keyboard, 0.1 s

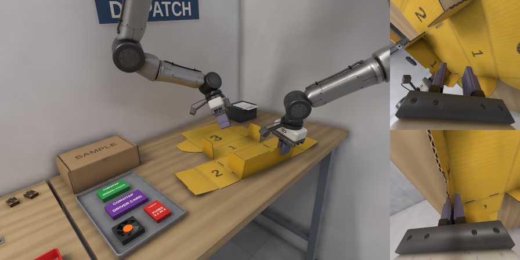R 280 413 746, -10 98 17, -50 -20 84, 2. L 94 358 874, 29 85 -44, 21 39 90, 35. Base. Camera 1321, -3 39 92, 100 6 0

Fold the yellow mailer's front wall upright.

R> a1 w1 k2 l1 x2 L> a12 f3 w1 e5 l4
